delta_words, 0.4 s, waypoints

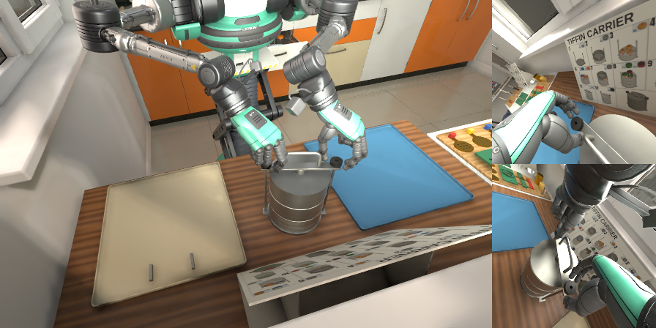R 26 418 429, 1 100 0, 78 -1 -62, 34, tips 15 22 125, 23 71 125, 7 72 125, -10 40 66, -21 39 59. L 187 418 426, -1 100 0, -89 -1 45, 34, tips 15 -22 124, 24 -72 126, 6 -72 125, -10 -41 66, -21 -39 59. Base. Camera 624, -3 70 71, 100 5 0

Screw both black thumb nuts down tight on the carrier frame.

R right 1 away 1 tipaway 0 close 1t500500500i500500500m500500500r500500500l500500499 L away 1 tipaway 0 close 1t500501500i500500500m500501500r500500500l500500500 B500500500
